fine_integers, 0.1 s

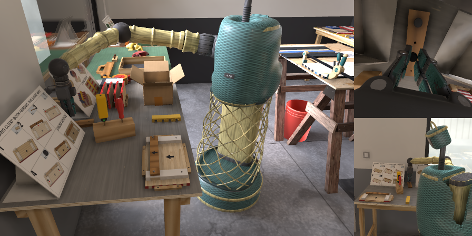R 866 -569 88, 1 1 -100, -78 -63 -1, 17. Base. Camera 1473 479 695, -72 -47 -51, -55 83 0
86609,-56884,8843,-28313,13451,-43,1713,0,0,0

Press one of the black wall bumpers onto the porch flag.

82613,-52399,9765,-28323,13435,8,0,7,2,1
